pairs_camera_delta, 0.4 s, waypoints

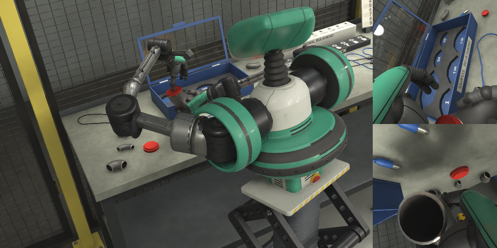R -12 -97 1680, -69 -35 64, -43 90 4, 46, tips 23 24 123, 27 85 125, 8 85 126, -10 44 55, -22 42 50. L -27 -158 1669, 5 81 58, -38 55 -74, 72, tips 10 -1 124, 24 -88 126, 6 -89 125, -10 -40 66, -21 -39 59. Base. Camera 977, -11 -83 -55

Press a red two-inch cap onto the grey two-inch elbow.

R: position x=-1 y=-4 z=-3 rotation rx=-0.8 ry=-0.3 rz=+0.8 grip=-16 thumb thumb_x=-4 thumb_y=+29 thumb_z=-11 index index_x=-5 index_y=-24 index_z=-3 middle middle_x=-2 middle_y=-23 middle_z=-6 ring ring_x=+0 ring_y=-1 ring_z=+0 little little_x=+0 little_y=+0 little_z=+0 | L: position x=-2 y=-20 z=-14 rotation rx=+1.1 ry=+0.3 rz=-0.8 grip=-13 thumb thumb_x=+13 thumb_y=-13 thumb_z=+1 index index_x=+0 index_y=+0 index_z=+0 middle middle_x=+0 middle_y=+0 middle_z=+0 ring ring_x=+0 ring_y=+0 ring_z=+0 little little_x=+0 little_y=+0 little_z=+0
